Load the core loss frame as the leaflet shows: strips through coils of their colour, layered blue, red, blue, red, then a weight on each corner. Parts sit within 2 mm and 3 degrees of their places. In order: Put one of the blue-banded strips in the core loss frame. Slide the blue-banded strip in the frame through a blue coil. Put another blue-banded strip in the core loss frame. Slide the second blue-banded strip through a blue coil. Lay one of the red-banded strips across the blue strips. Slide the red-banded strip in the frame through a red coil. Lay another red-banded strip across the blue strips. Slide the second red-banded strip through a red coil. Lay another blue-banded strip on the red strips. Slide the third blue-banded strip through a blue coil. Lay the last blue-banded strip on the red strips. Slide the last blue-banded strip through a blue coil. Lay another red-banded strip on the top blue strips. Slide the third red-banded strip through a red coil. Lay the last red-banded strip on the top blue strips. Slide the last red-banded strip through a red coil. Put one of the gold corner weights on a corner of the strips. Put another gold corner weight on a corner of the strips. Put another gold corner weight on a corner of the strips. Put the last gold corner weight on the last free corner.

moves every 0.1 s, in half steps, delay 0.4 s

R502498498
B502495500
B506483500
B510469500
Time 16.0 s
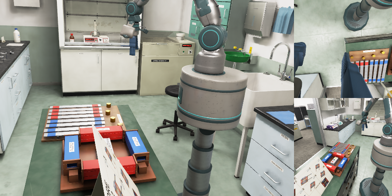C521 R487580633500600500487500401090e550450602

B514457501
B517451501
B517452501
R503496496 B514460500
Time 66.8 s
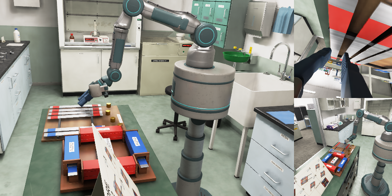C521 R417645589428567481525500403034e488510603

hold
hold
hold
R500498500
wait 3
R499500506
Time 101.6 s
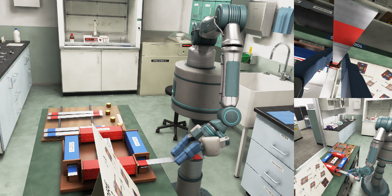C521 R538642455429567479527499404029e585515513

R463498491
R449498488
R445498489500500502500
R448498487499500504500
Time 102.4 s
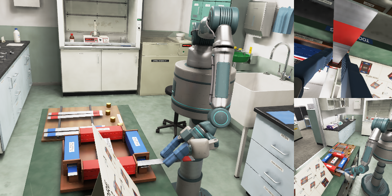C521 R527643452428566479527499404029e578517513

R496502499499500506500
hold
R501498502500500502500
hold
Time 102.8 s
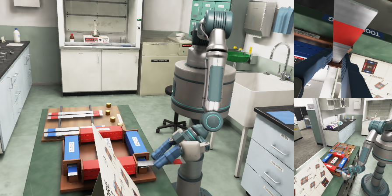C521 R519644450425562478527499404029e574521512

hold
R501500502498500500510
R501500502498500500508
hold
hold
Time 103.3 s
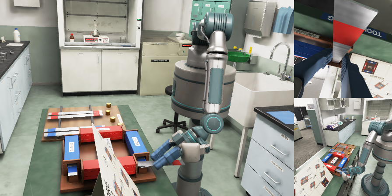C521 R519644450423560478527499404029e574523512

R502494502
R510488502
R522482502
R537476509
R549474519
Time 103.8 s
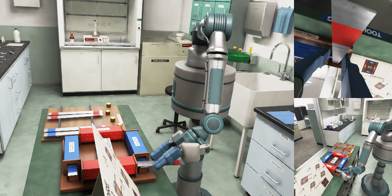C521 R519645450424560478527499404037e574523512

R559482531500500502500
R564496538
R566504542502502502500
R566506540501502504500
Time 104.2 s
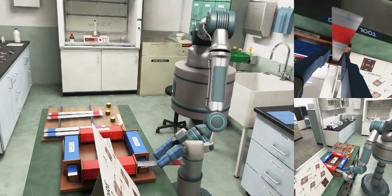C521 R523642450424560477527498404037e577520512

R559510534499502504500
R547514527499502504500
R532512515
R519508508
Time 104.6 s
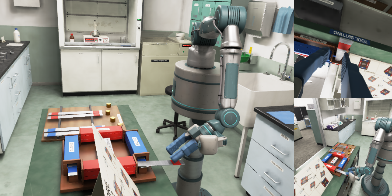C521 R534640456423560477527498404037e586516513

R507502504500500500500
hold
hold
R497504503500500500463
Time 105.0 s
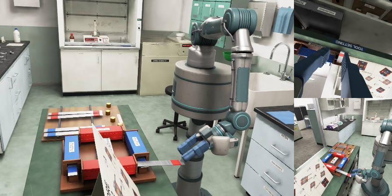C521 R547643462421557478526499404037e595518513

R494510501
R488510499
R480502498500500498500
R472496496501500494500
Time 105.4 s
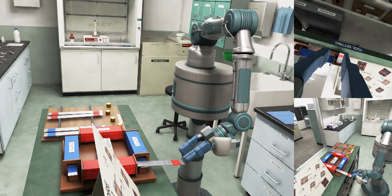C521 R548644463421557478526499404037e596518513

R461492493502500490500
R457490490502500490500
R455488491502500492500
R461488493502500490500
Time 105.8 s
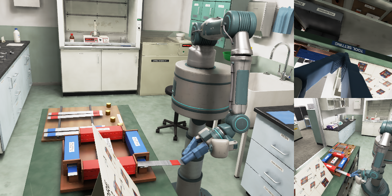C521 R546645462421558478526499404000e594520512

R463490493504500484500
R463494493508500477500
R461498492510500469500
R461498491510500465500
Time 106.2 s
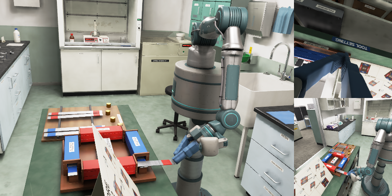C521 R536644460425563479526499403000e586517513

R465498492507500467500
R471498492505500474500
R477502494502498484500
R478504496
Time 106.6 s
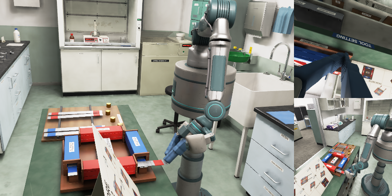C521 R528643458438577484526500403000e576511515

R478504496501500498500
R478504496
R478504496
R480504499498500506500
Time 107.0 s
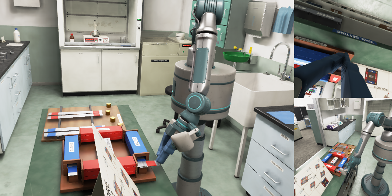C521 R522643456452586486527499404000e565508517

R482502499496500514500
R484500500494500521500
R485500500493500527500
R490500499493500527500
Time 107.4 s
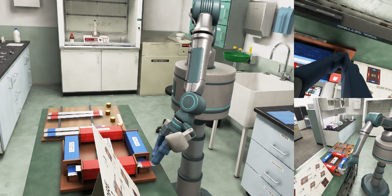C521 R517643454452587486526499404000e562509517

R492498500494500521500
R492496500496500514500
R492498498497500510500
hold
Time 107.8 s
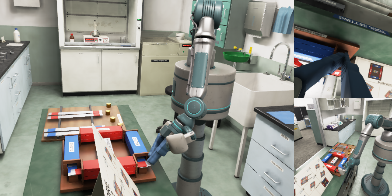C521 R514643454439577483527499404000e564512516

hold
R501498502
hold
R501496502
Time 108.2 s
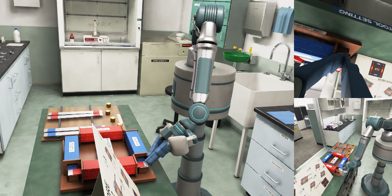C521 R512643453432571481527499404000e566515515

R511490505
R519480507499500502500
R523466508498500506500
R519460507498500508500
R513464506
R507478504499500504500
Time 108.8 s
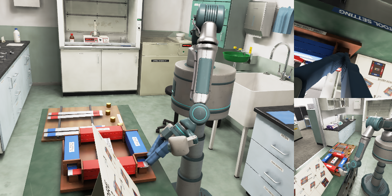C521 R513642453432571481527500404000e567515515

R501488502
hold
hold
hold
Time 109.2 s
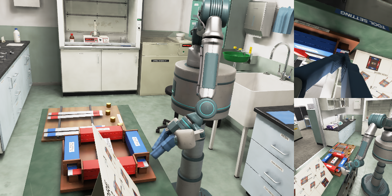C521 R516636454429568480527499404000e570510516

R488484513500502500534
R472472528
R447476546
R429488560
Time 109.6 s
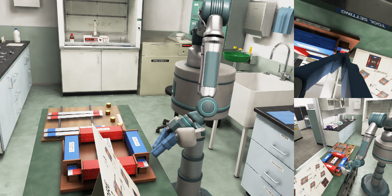C521 R517634454429567480527499404000e571509516

R421496569
R421496569
R421498569
R421498569
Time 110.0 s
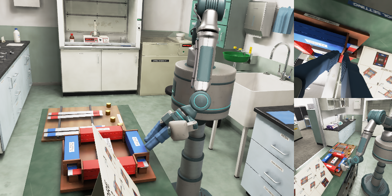C521 R508631461428567480526499403024e566504518

R421498569
R423496569
R423496569500502502500
R421496569
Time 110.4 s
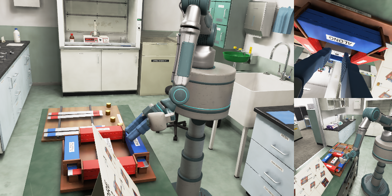C521 R491631475429567480526499404034e553500524

R422496567500502500500
R422496568
R422496568
R422498568
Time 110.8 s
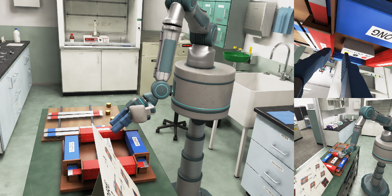C521 R473631490428567480526499403034e539498531

R423502568
R423510566
R432528560
R443546552502502500500
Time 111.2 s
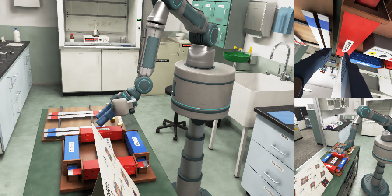C521 R456631504429567481525499403034e526498540

R453554542
R463548534500502502500
R477532525
R488518516
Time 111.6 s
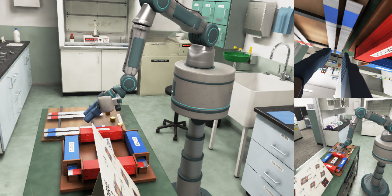C521 R440636518429567481525499403034e514501550

hold
hold
hold
hold
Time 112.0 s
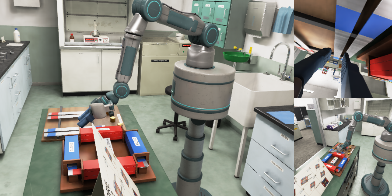C521 R432645524428567482524500403034e506511554

hold
hold
hold
R504496501
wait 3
R504500501500498500500
R504504501500492500500
R504508501500492500500
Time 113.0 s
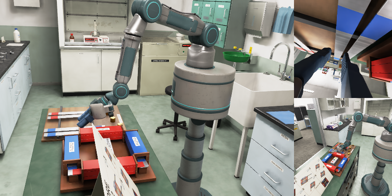C521 R432646524428567482524500403034e505512554

R502508501
R502508501
R501506504
R499502510
R499500512
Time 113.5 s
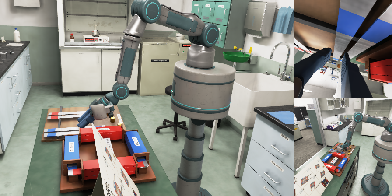C521 R433647524429567480527500404034e504513555

R501502511
R502506507
R501510504
R501510502
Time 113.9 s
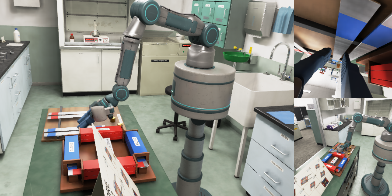C521 R432649524429567479528500404034e504515555

R502504501
hold
hold
hold
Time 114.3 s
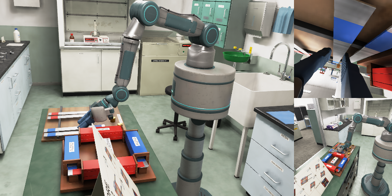C521 R432650526429567479528500404034e503517555

R502500501500500500466
hold
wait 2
R504498501
R504490501
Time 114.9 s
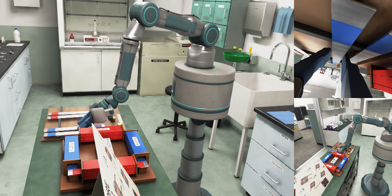C521 R432651526429567479528500404034e503517555

R504478501
R501462502
R501452502
R501460502
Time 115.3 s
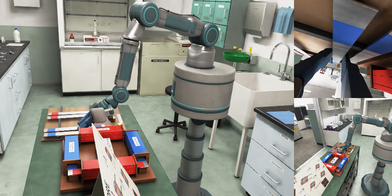C521 R432651525429567479528500404029e503517555

R502472501
R501486502
R501492502
hold
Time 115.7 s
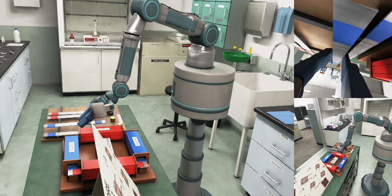C521 R432646526429567479528500404029e504512556

hold
R513490506499492502500
R524486511499482502500
R532480517500472500500
R538476518500466500500
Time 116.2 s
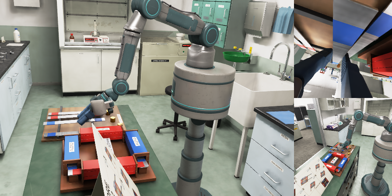C521 R432642526429567479528500404029e505509557

R543474521500462500500
R547474523498462499500
R548476521498462499500
R547476521500462500500
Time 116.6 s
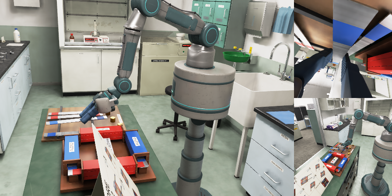C521 R436640527431567471539500408029e504506560

R546480522500460500500
R547484523500460500500
R548490524499462501500
R548494523498462501500
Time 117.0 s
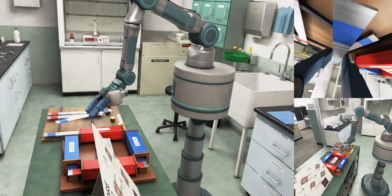C521 R445636531442567453563500422029e501499570

R547496524500462500500
R546496524500460500500
R547496524500460500500
R548498524499462498500
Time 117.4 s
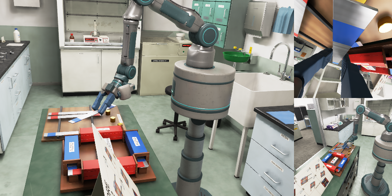C521 R455633536457567439582501443029e498496581

R547498525499462498500
R548498527500462500500
R548496527500462500500
R547498527500462500500
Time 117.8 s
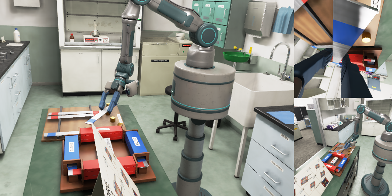C521 R465633540477567429595501469029e496496590

R545500526500462500500
R545506525500462500500
R536522519498470500500
R527538510498482502500
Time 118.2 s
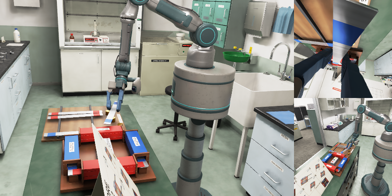C521 R475633546498567426600500497029e494496596

R518538494500492502500
R514524479
R511510476
R508502479500500500500
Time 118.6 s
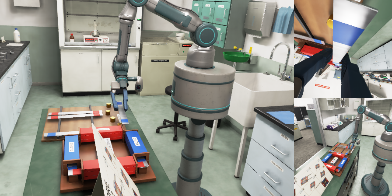C521 R484635550517567427597500523029e492499600

hold
R502496499
hold
hold
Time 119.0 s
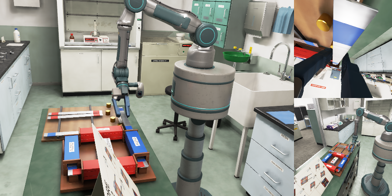C521 R486642547519567428596500526029e491505596

R503498497
R503500490
R505498489
R505496489
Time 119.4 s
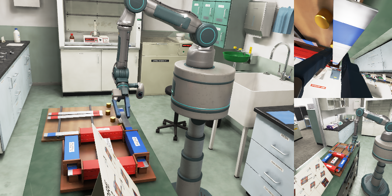C521 R487642545519567428596500526029e491505595

hold
hold
hold
R502498501
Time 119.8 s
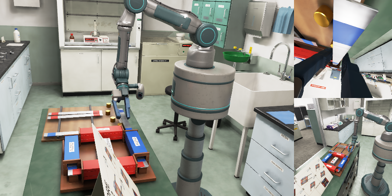C521 R487642544520567428596500526029e491505593

R503498497
R503496495
R505496495500500500500
R505496495
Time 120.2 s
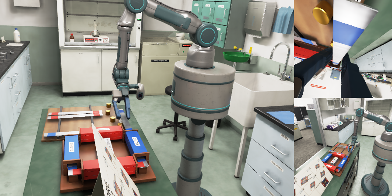C521 R487642543519567428596500526029e491505592

R505496495
R503496495
hold
hold
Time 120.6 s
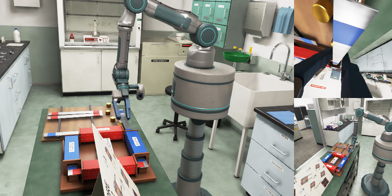C521 R487642541520567428597500526029e491505591

hold
R508496485
R512496468
R516496452
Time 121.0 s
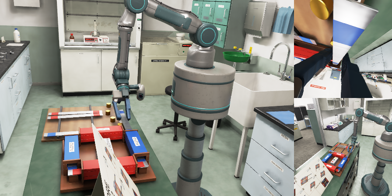C521 R488642540520567428596500526029e491505590

R517496449498500500500
R516498450496500499500
R515500456
R512500464494500499500
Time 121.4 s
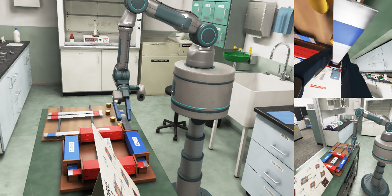C521 R489642537520567428596500526029e492505587

R513500470492500498500
R508500483492500498500
R504500493
R502500500496500499500
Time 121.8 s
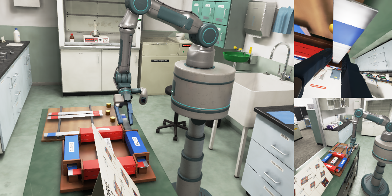C521 R491643526520566428597499526029e495506578

hold
hold
R502496500500500500500
hold
